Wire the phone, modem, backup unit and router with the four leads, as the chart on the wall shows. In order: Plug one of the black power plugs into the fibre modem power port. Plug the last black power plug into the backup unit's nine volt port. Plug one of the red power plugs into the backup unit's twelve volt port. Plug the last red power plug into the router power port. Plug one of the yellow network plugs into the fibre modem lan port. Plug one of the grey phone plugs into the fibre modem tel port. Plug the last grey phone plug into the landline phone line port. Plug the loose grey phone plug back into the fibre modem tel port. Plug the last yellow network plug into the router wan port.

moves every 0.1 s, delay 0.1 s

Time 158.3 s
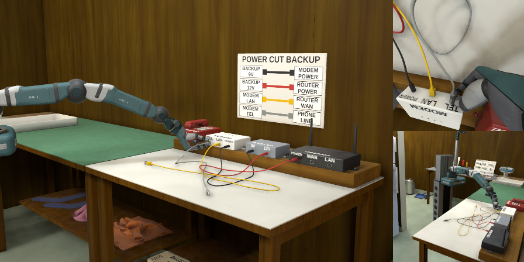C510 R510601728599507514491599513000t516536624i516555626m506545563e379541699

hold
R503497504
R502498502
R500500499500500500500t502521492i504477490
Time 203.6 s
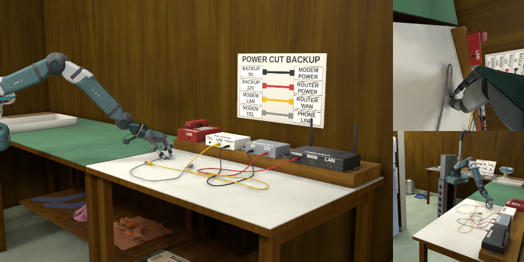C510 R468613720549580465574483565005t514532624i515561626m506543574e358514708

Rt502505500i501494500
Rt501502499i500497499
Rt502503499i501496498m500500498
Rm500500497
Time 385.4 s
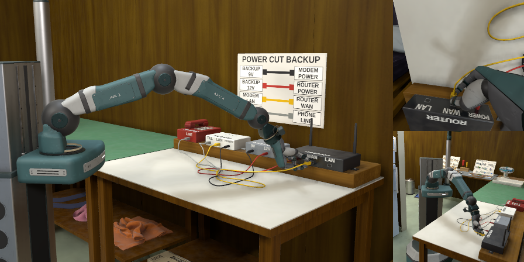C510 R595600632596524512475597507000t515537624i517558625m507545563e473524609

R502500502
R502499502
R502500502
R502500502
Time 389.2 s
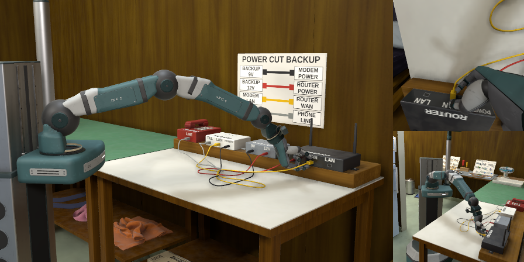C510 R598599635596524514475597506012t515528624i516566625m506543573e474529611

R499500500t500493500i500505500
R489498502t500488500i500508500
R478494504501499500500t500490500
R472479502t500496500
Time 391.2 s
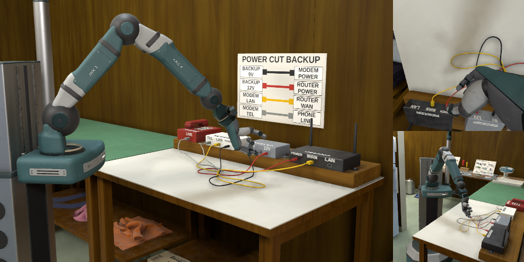C510 R555582627596524514475597507025t515519624i515574625m506543575e445485604

hold
hold
hold
hold
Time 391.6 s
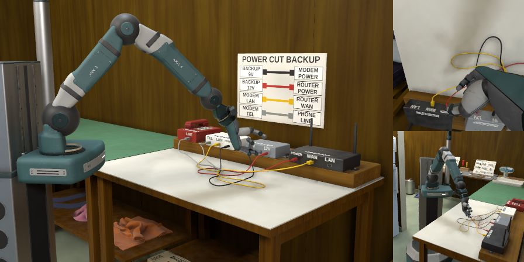C510 R555582627596524514475597507025t515519624i515574625m506543575e445485604

done
